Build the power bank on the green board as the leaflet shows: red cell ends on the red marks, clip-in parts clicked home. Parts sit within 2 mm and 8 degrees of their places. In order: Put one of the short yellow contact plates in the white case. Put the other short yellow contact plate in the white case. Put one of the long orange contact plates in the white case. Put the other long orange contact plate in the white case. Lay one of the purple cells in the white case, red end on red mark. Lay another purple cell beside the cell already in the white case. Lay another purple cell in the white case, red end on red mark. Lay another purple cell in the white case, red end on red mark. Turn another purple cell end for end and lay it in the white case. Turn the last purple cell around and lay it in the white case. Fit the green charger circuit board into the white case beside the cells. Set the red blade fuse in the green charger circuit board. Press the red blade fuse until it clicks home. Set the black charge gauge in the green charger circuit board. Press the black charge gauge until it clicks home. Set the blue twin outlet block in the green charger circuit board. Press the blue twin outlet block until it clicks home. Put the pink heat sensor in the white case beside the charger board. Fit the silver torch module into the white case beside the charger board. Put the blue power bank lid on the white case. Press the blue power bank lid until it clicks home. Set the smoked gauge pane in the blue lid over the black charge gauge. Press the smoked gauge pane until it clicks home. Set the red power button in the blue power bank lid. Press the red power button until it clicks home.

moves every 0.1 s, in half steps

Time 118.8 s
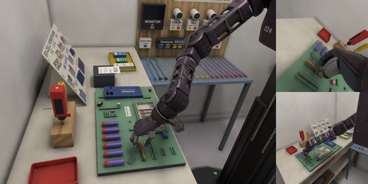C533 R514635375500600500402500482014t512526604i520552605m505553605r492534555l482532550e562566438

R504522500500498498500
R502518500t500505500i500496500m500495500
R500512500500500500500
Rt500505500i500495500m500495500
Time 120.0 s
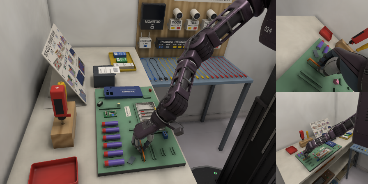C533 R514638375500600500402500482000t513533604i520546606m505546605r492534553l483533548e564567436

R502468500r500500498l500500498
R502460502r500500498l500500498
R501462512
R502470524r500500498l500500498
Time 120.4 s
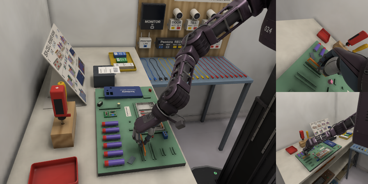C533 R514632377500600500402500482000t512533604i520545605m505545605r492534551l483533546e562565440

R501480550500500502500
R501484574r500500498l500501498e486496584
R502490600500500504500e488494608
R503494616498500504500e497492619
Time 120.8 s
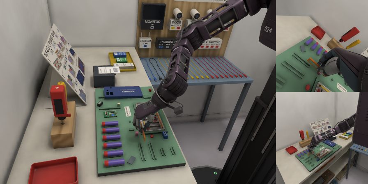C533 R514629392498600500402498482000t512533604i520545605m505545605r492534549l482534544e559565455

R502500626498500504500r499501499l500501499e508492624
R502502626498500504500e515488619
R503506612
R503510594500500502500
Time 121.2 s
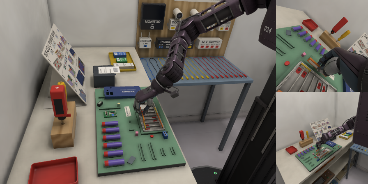C533 R514629415495600499402495482000t512533604i520545605m505545605r491535548l482535543e561563478

R502516564500500502500t500509497r500501499l500501500
R502520540
R502522518
R501518506
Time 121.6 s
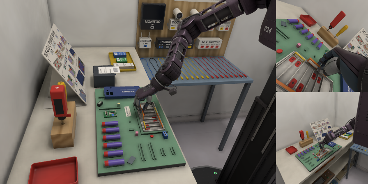C533 R514633423495600499402494482000t512533604i520545605m505545605r491536547l482535543e565563485

R500510500
hold
hold
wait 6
R504502500484496496500
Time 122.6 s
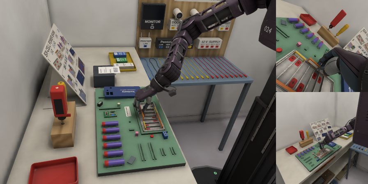C533 R514634423495600499402494482000t512533604i520545605m505545605r491536547l482535543e565564484

R506504501467494491500
R505506506471494491500
R502506502485498495500
R496506498
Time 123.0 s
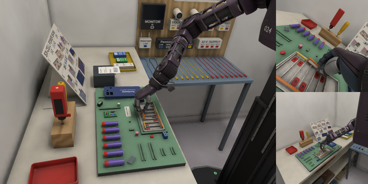C533 R515635423500599483402496479000t512533604i520545605m505545605r491536547l482535543e567563489

R494504497
R494506499504500502500
R498508500510500503500e491498487
R502508498516502504500
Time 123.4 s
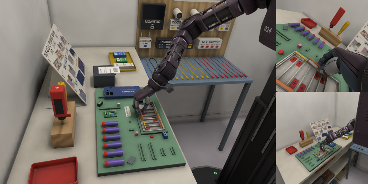C533 R514637423499599486402496480000t512533604i520545605m505545605r491536547l482535543e566564487

R501506494520502504500
R505506491520502504500
R505502493518502502500
R505500493
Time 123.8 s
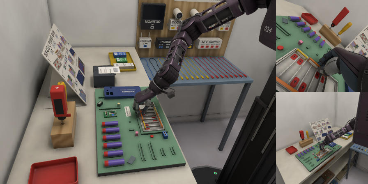C533 R514638422496600498402496481000t512533604i520545605m505545605r491536547l482535543e565564483

hold
Rm500495497
hold
hold
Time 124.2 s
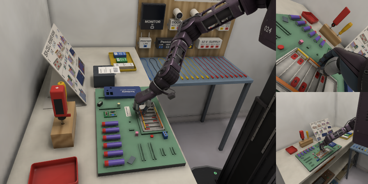C533 R514638422496600500402496481000t512533604i520545605m505545605r491536547l482535543e564564482

hold
hold
R502500498
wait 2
R502500498t500505499i499498500m500497499
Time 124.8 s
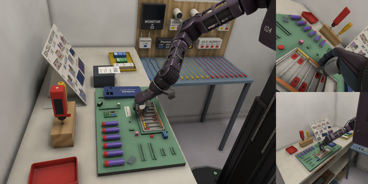C533 R514638422496600500402496481000t512533604i520545605m505545605r491536547l482535543e564564482

R502502498t501500500i500499500m500499500
Rt500498500i500502500m500502500
R502502498t500496500i500505500m500505500
Rt500496499i500507500m500507500r500500501l500500501
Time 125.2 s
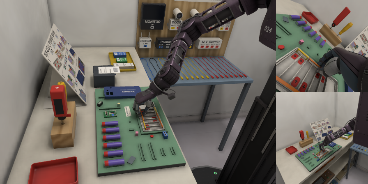C533 R514638422496600500402496481005t512529605i520548605m505547604r491536547l482535543e565564482

R502500498t500496500i500507500m500508501r500499504l500498504
R500490498i500503500m500508501r500499503l500499503
R502478498t501499500m500503501r500499505l501498504
R500456500m500499500r500499504l500500502
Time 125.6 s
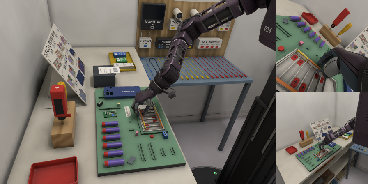C533 R514636422496600500402496481014t512526605i520553605m505554605r492535551l482534546e564564483

R502442500r500499504
R502444500r500500502l500500501
R502462498l500500501
R502480498r500500501l501499502
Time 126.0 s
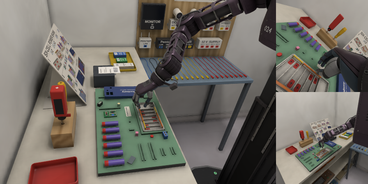C533 R514627422496600500402496481013t513527604i520553605m505552605r492534555l482534548e563560486

hold
hold
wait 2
Rt500496501i500505501m500497498
Rt500485502i499517502m499488488
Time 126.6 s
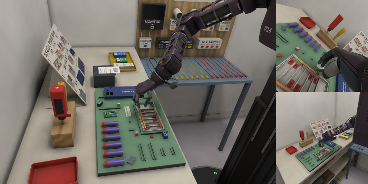C533 R514626422496600500402496481014t513526604i520553605m505552605r492534556l482533550e563560486

Rt499472501i496528501m499483472
Rt500469498i496530498m500490466
Rt500476497i495520496m501497473
Ri496509497m501501485
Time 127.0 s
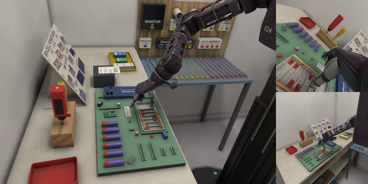C533 R514626422496600500402496481056t512493604i515586605m505537567r492534556l482533550e563560486

Rm501500493
hold
hold
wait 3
B503501507
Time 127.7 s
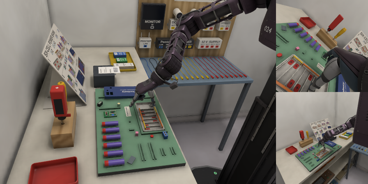C533 R514626422496600500402496481060t512489603i513588604m506537562r492534556l482533550e563560486

B510504521
B519507539
B527510555
R493504493502500500500 B531512565
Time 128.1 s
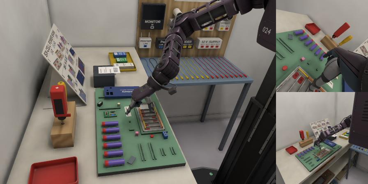C533 R509626406496600499404496471060t512489603i513588604m506537562r492534556l482533550e551560474

B533513570
B532513568
B529511560
B523509547
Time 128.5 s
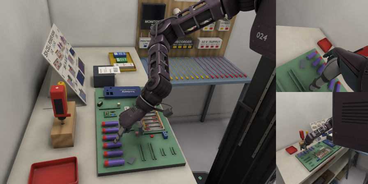C533 R501626372496600499411496454060t512489603i513588604m506537562r492534556l482533550e530560448

B516505533
hold
hold
hold
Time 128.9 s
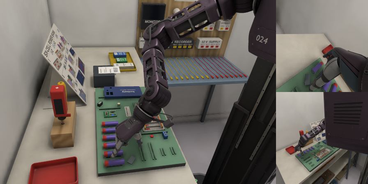C533 R500626362496600499414496448060t512489603i513588604m506537562r492534556l482533550e525560439

hold
hold
hold
hold
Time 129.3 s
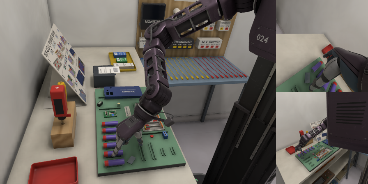C533 R501626362496600499414496449060t512489603i513588604m506537562r492534556l482533550e525560439

hold
hold
hold
hold
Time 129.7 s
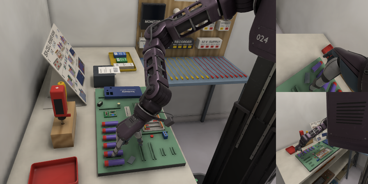C533 R501626363496600499414496449060t512489603i513588604m506537562r492534556l482533550e525560439

Re511516505
Re523530508
Re529538509
Re531536507
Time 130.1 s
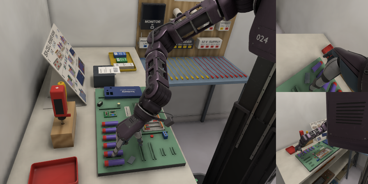C533 R501626363496600499414496449060t512489603i513588604m506537562r492534556l482533550e528564441

hold
hold
hold
hold
R500498498500496500500t500508501i500496501
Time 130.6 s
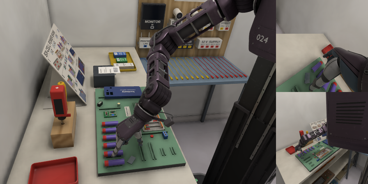C533 R501626363496600499414496449060t512489603i513588604m506537562r492534556l482533550e531567441

R500498498500490500500t500517501i500488501
R496500498500480500500i500488501
R492504499500470500500t500513500i500491499
R488506499500458500500t500513500i500492499
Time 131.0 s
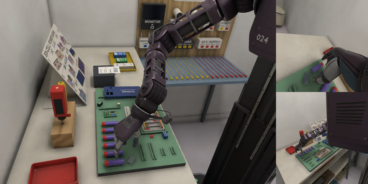C533 R499627362497600498423496436035t512507604i513574605m506537562r492534556l482533550e530565442

R486510499502450498500t500514500i500490500
R486510499502448498500t500511500i500487500
R486512497502448498500t500502500i500489500
R486512499500448498500t500501500i500495500
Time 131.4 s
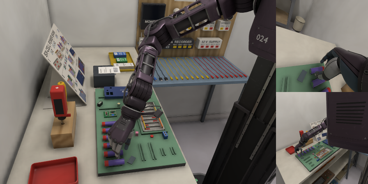C533 R497629362498600499445498416017t512519604i513561605m506537562r492534556l482533550e525559442

R486512499500446498500i500498500
R486510499502448500500t501506499i501494499m500500498r500500498l500500499
R484508500502454500500t500501500i500498500m499500500r500500499l500500501e483474465
R484510498502454500500r500501500l500500501
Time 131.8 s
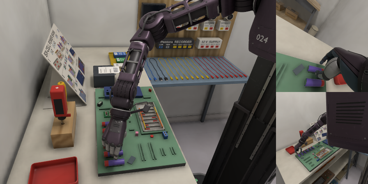C533 R493631362499600500479500402013t513521604i513557605m505537562r492534555l482533550e520551436

R486512497502450500500t499499500m500500501r500500501l500500501
R490512497500450500500
R492512497500456500500t500501500
R496510498500468500500
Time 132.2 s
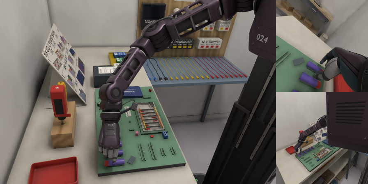C533 R490634362500600500509500400014t512520604i513558605m505537562r492534556l482533550e523557430

R498508498500478500500
R500504500500488500500
hold
hold
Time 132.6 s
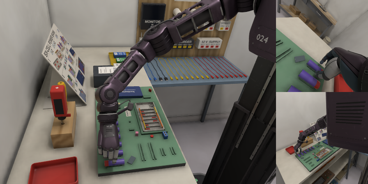C533 R490635362500600500517500401014t512521604i513558605m505537562r492534556l482533550e524558425

hold
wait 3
R507504493500498500500
R509508491502494500500
R509516491
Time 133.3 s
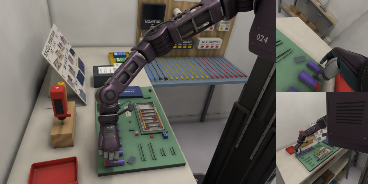C533 R491636361500600500518500402014t512521604i513558605m505537562r492534556l482533550e524559424

R504522496500498502500
R504524498
R504518500t500504500i500495500
R504512500
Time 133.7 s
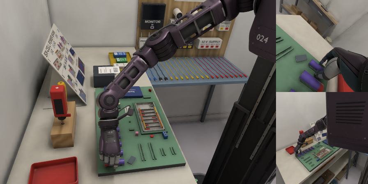C533 R491640361500600500519500402013t512522604i513557606m505537562r492534556l482533550e526561420

Rt500504500i500495500
R502502500t500499500i500494500
Ri500495500
Rt500501500i500498500
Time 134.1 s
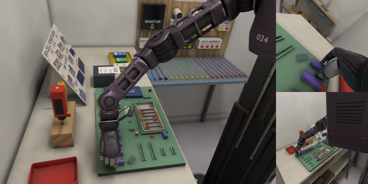C533 R491641361500600500519500402009t512522604i513551606m505537562r492534556l482533550e527562419

Rt501508498i501495498m500500499r500500499l500500499
Rt501514497i501491496m500500497r500500497l500500498
R502498500t501515496i502487495l501500498
R502490498m500500497l501501498
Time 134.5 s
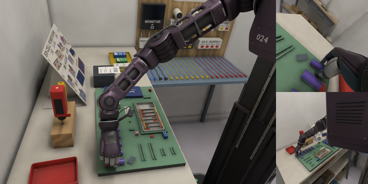C533 R491641361500600500519500402006t513525604i513551605m505537560r492534553l482533549e527562419

R502480498m500500497r500500498l501501498
R502468500r500500498
R504462502m500500497r500500498l500500498
R509464509
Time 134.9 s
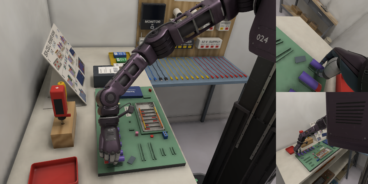C533 R491637361499600500519500402006t512525604i513550605m506537557r492534551l483534547e524559424

R518470518m500500498r500500498l500500498e481476550
R532478537m500500498r500500498
R548482556
R561484575m500500498r500501498l500501498
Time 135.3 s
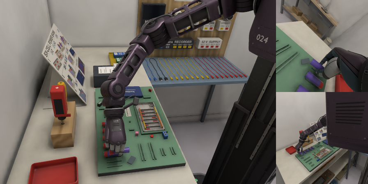C533 R494632365499600500519500402006t512525604i513550605m506537555r492534549l482534545e522555437

R573488588500502498500
R579492593
R581494595e520468601
R579498595t502513496m500501499r499501499
